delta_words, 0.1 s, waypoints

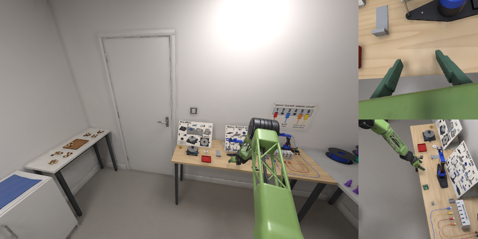R 542 918 981, 4 80 60, 100 0 -6, 81. Base. Camera 970, 0 42 91, 100 0 0

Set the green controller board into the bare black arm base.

R right 1 near 1 tipaway 0 B500473500
